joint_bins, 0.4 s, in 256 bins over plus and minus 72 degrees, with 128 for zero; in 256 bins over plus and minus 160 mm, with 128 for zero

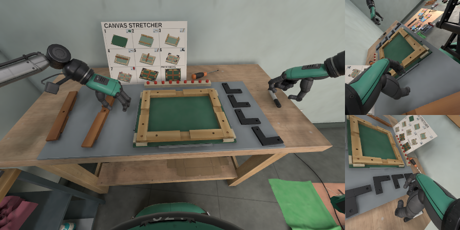R joints 45 87 -40 93 114 -64 -46, 462 -432 133, -1 0 -100, 71 70 0, 23, tips 16 20 106, 17 73 108, 6 43 74, -10 41 66, -21 39 60. L joints 84 59 -84 94 117 -68 -66, 476 191 89, 2 -1 -100, 4 100 -1, 41, tips 15 -18 124, 24 -75 126, 6 -74 125, -10 -41 65, -21 -40 59. Torso joints 292. Base. Head -3 46. Camera 113 -4 463, 64 -4 -77, -5 -100 0

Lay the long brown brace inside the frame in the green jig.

128 128 128 128 128 128 128 61 128 128 128 128 128 128 128 128 128 128 128 128 128 128 128 126 131 128 108 135 115 105 110 128 128 128 128 128 128 128 128 128 128 128 128 128 129 129 128 128 128 128 128 128
